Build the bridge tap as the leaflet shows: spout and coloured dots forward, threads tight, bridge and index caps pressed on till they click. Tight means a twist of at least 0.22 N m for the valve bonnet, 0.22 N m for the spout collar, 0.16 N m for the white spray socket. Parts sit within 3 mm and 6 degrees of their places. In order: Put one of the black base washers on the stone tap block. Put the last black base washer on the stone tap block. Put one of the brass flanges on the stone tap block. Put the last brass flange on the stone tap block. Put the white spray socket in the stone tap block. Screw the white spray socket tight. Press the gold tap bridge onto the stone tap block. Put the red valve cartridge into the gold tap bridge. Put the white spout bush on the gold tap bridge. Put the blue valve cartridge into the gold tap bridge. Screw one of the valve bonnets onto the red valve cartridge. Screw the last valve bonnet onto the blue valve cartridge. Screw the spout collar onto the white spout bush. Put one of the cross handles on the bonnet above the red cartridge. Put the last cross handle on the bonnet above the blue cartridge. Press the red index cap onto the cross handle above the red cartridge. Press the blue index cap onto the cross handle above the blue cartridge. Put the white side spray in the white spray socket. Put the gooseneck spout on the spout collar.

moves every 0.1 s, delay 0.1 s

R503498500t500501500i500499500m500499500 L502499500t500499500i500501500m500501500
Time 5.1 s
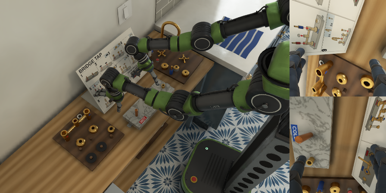C556 R501792476500600500412500547126t500425646i512574647m488574647e567708471 L451790436458588523578548459126t500575645i512426647m488426647e538728390

R500500501499497503500t500509500i500491500m500491500 L501499499501504501500t500491500i500509500m500509500
R495501504498492508500t500512500i500488500m500488500 L500499498502510504500t500488500i500512500m500512500
R490503508496486514500t500511500i500489500m500489500 L501500496502516506500t500489500i500511500m500511500
R487503511495481519500t500510499i500490499m500490499 L502501495502522508500t500489500i500511500m500511500
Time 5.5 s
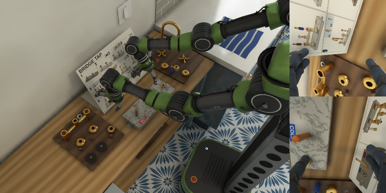C556 R498793477493600497408494540109t500436646i512562647m488562647e569711471 L450790435457586528572551452109t500564646i512437647m488437647e539730388

R488502516496476523500t500511500i500489500m500489500 L505501493502527509500t500489500i500511500m500511500
R491501520497471525500t500511500i500489500m500489500 L508502490501532510500t500489500i500511500m500511500
R496500523499468526500t500512500i500488500m500488500 L513504486499535510500t500489500i500511500m500511500
R502499525501466525500t500511500i500489500m500489500 L517505482496537511500t500489500i500511500m500511500
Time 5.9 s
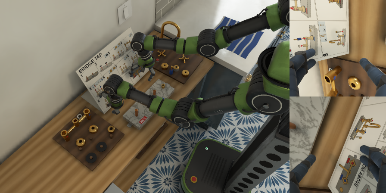C556 R494793485464592485407465505080t500451646i512548647m488548647e579723473 L453792432463580546539559429081t500550646i512451647m488451647e545736383

R510497526503465523500t500511500i500489500m500489500 L520507479494538511500t500497500i500503500m500503500
R518496527506464521500t500511500i500488500m500488500 L523507475492539510500t500485498i500512499m500512499
R526495527509463518500t500504500i500497500m500497500 L526508472490539509500t500498500i500502500m500502500
R533496527512463516500t500515497i500488498m500488498 L528509468488538508500t500484498i500512499m500512499
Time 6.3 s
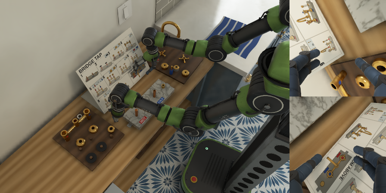C556 R499792494452583472425445464060t500461646i512538647m488538647e593735475 L461794423477582553495553416063t500540645i512460647m488460647e554742377

R540496527514463513500t500503500i500498500m500498500 L529509464486538508500t500503500i500499500m500499500
R546497528516464510500t500515497i500488498m500488498 L529509460485537507500
R551497529518464506500t500497501i500501501m500501501 L529508456483537507500
R556498529520464503500 L529508453480536506500
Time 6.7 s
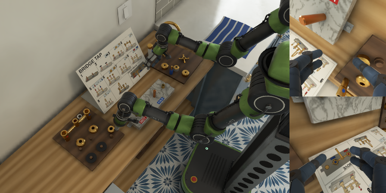C556 R515791504456584468456449426044t500470645i512531646m488531646e609743474 L471798409492589544453535419065t500542645i512460646m488460646e565747371

R561498529522465500500 L529506450478535505500
R565498529523465496500i500502500m500502500 L528504447477534505500i500499500m500499500
R567498529523466493500 L525501448478531504500
R568498529523468489500 L522499451478528503500
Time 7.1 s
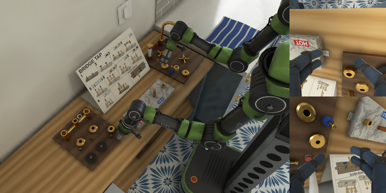C556 R538791514472593476491473404052t500465645i512534647m488534647e624749469 L481799390499598520422512438066t500542645i512459646m488459646e576751366

R565498527522471487500 L517497457480523502500
R560497525520474486500 L514496463483519501500
R552497521517478486500 L509496473488513501500
R543498517514481487500 L506498485493507500500
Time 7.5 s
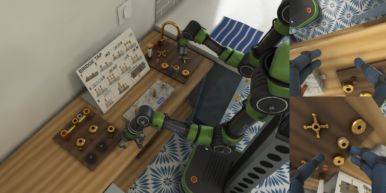C556 R559790523493600494519495402052t500465645i512534647m488534647e636752464 L485798378500600501411501455066t500542645i512459646m488459646e584752363

R530499511510487490500
R516499506
hold
R502499500
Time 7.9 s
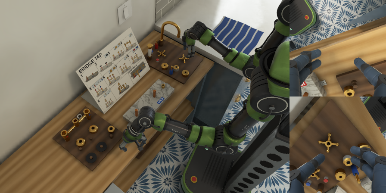C556 R565790526500600500527500404052t500465645i512534647m488534647e640752462 L485798377500600500410500456066t500542645i512459646m488459646e584752363

hold
R501499499500500500500
hold
hold
L502499500
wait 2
L501499499
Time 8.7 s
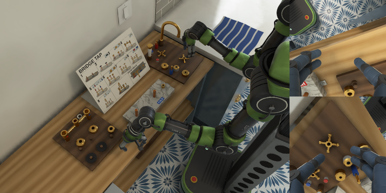C556 R565790526500600500527500404052t500465645i512534647m488534647e640752462 L486798377500600500410500456066t500542645i512459646m488459646e584752363

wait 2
B501501499
B504508495
B510520487
B516533478
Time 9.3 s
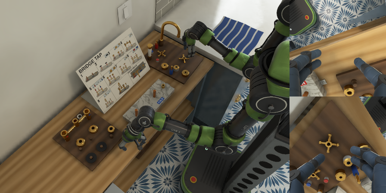C556 R565790525499600499525500403052t500465645i512534647m488534647e637752459 L483797378500600499409500458066t500542645i512459646m488459646e580752361

B522544471
B525550468
B527552466
B526550467
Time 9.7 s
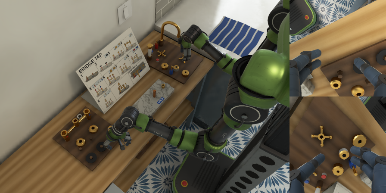C556 R555789516500600500515500401052t500465645i512534647m488534647e624752446 L457799379501600500405501468066t500542645i512459646m488459646e557752354

B523544470
L504497502500500501500 B517534477
B511522485
B505510493
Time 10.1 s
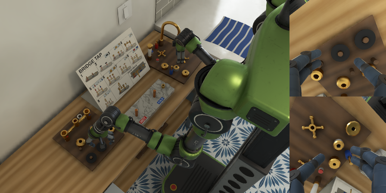C556 R550790513500600500509500400052t500465645i512534647m488534647e613752437 L444799382500600500403500474066t500542645i512459646m488459646e540752350

hold
hold
hold
hold
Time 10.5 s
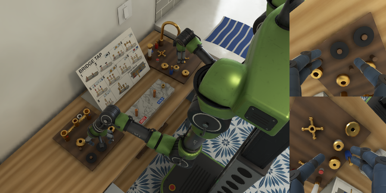C556 R551790514500600500509500400052t500465645i512534647m488534647e613752436 L446798383500600500403500474066t500542645i512459646m488459646e540752350

hold
L499501499
hold
hold
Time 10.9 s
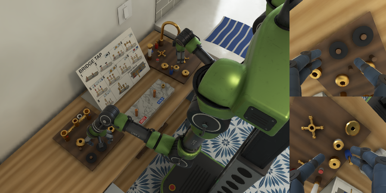C556 R550790513500600500509500400052t500465645i512534647m488534647e612752437 L445798382500600500403500474066t500542645i512459646m488459646e539752350

hold
hold
hold
hold
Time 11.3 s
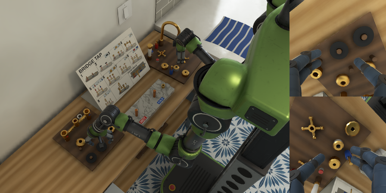C556 R551790514500600500509500400052t500465645i512534647m488534647e612752437 L445798382500600500403500474066t500542645i512459646m488459646e540752350

L499508499
L498515498
L498521497
L498522497
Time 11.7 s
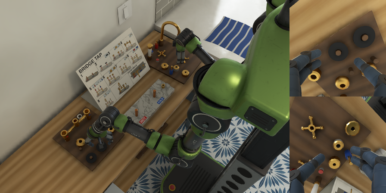C556 R550790514500600500509500400052t500465645i512534647m488534647e612752437 L444804382500600500403500474066t500542645i512459646m488459646e539752350

L499523498
L499522499
L500519500
L501515500
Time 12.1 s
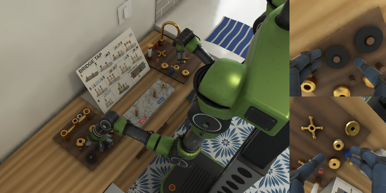C556 R550790514500600500509500400052t500465645i512534647m488534647e612752437 L444811382500600500404500474066t500542645i512459646m488459646e539752350

L501509499
hold
hold
hold
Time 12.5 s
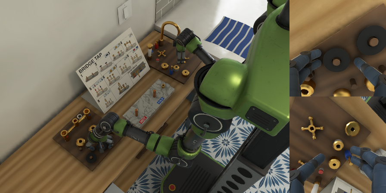C556 R551790514500600500509500400052t500465645i512534647m488534647e612752437 L444812382500600500403500474067t500542645i512459646m488459646e539752350

hold
L501501499t500495501i500505501m500505501
L502498499
L501497499t500495500
L501498499t500495500i500505500m500505500
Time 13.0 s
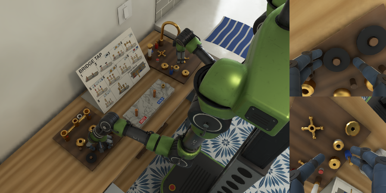C556 R550790514500600500509500400052t500465645i512534647m488534647e612752437 L444811382500600500403500474058t500538646i512463647m488463647e539752350

Lt500495500i500505500m500505500
Lt500495500i500505500m500505500
Lt500495500i500505500m500505500
Lt500495500i500505500m500506500
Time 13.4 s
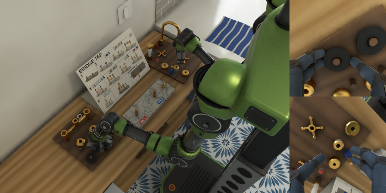C556 R551790513500600500509500400052t500465645i512534647m488534647e612752437 L444811382500600500403500474049t500533646i512468647m488467647e539752350

Lt500500499i500505500m500500499
L501498499t500495499i500503499m500503499
L501490499t500491497i500506498m500507498
L502482500t500486497i500509498m500511498
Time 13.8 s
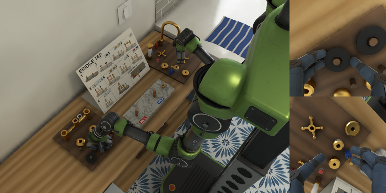C556 R550790514500600500509500400052t500465645i512534647m488534647e612752437 L444810382500600500403500474047t500532645i512468647m488467646e539752350

L511476504
L523475510t500488498i500510498
L538480516
L549485521t500489498
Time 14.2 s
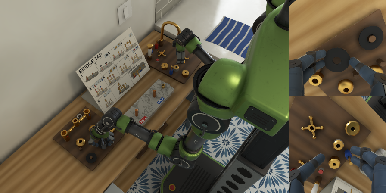C556 R550790514500600500509500400052t500465645i512534647m488534647e612752437 L452802386500600500403500474046t500531645i512469647m488468646e543752348

L556489524500500499500
L558490525
L558491526
L557492528
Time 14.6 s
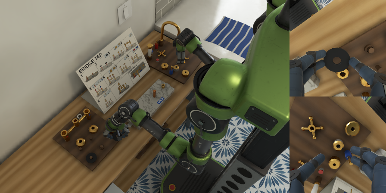C556 R551790514500600500509500400052t500465645i512534647m488534647e612752437 L472798395500600500404500474046t500531645i512469646m488468646e552752342

L555492531
L552491534
L550490538
L547490541
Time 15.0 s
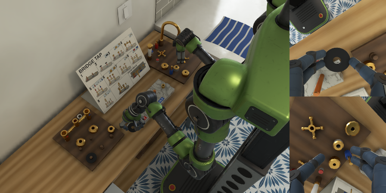C556 R551790514500600500509500400052t500465645i512534647m488534647e612752437 L488796405500600500404500474046t500531645i512469646m488468646e553752338

L544490545501500498500
L541491548
L538490551
L536490553
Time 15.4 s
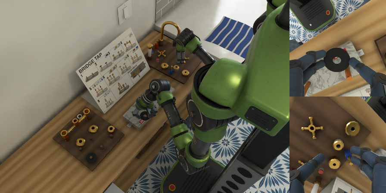C556 R550790514500600500509500400052t500465645i512534647m488534647e612752437 L504792424501600500404501474046t500531645i512469646m488468646e548752346

L534490552
L532491550
L526492541
L520493531
